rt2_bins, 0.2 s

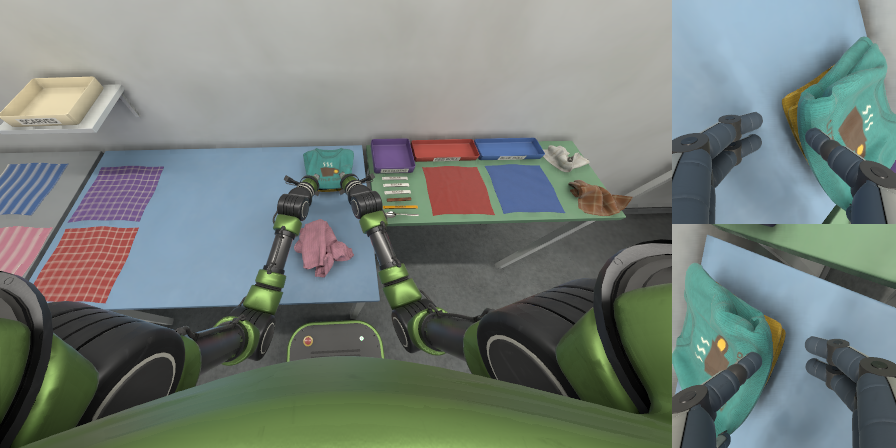R 653 -77 834, 56 -1 -83, -73 -48 -49, 40, tips 0 -29 146, 12 28 146, -12 28 147. L 651 72 834, 56 2 -83, 71 -53 47, 40, tips 0 29 146, 12 -28 147, -12 -28 147. Base. Camera 98 -3 1574, 48 -2 -88, -4 -100 0

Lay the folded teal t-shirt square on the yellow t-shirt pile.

0 124 126 133 127 132 130 174 128 128 128 128 128 128 128 128 128 123 130 133 128 133 127 174 128 128 128 128 128 128 128 128 128 128 128 128
